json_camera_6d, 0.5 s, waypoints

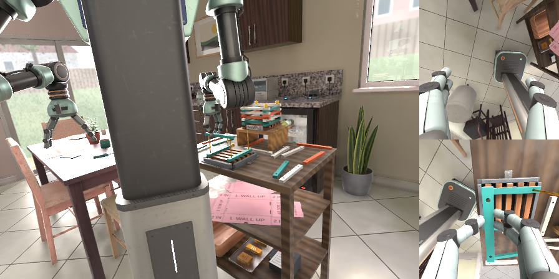R 20 -32 1042, 11 96 24, 69 -25 68, 13, tips 0 -16 145, 12 15 146, -12 14 146. L -497 4 811, 9 96 25, 97 -15 21, 126, tips 0 75 145, 12 -74 147, -12 -74 147. Base. Camera 385, -9 -96 -26
{"right": {"position": [0.020, -0.032, 1.042], "rotation": [-0.718, -0.095, 0.690, 0.688, -0.248, 0.682], "gripper": 0.013, "thumb": [0.000, -0.016, 0.145], "index": [0.012, 0.015, 0.146], "middle": [-0.012, 0.014, 0.146]}, "left": {"position": [-0.497, 0.004, 0.811], "rotation": [-0.244, -0.224, 0.944, 0.965, -0.151, 0.214], "gripper": 0.126, "thumb": [0.000, 0.075, 0.145], "index": [0.012, -0.074, 0.147], "middle": [-0.012, -0.074, 0.147]}, "base": [0.000, 0.000, 0.000]}

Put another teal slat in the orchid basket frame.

{"right": {"position": [0.025, 0.016, 1.054], "rotation": [-0.717, -0.096, 0.691, 0.689, -0.248, 0.681], "gripper": 0.000, "thumb": [0.000, -0.005, 0.141], "index": [0.012, 0.007, 0.143], "middle": [-0.012, 0.006, 0.143]}, "left": {"position": [-0.498, 0.004, 0.812], "rotation": [-0.244, -0.224, 0.944, 0.965, -0.150, 0.214], "gripper": 0.126, "thumb": [0.000, 0.075, 0.145], "index": [0.012, -0.074, 0.147], "middle": [-0.012, -0.074, 0.147]}, "base": [0.000, 0.000, 0.000]}
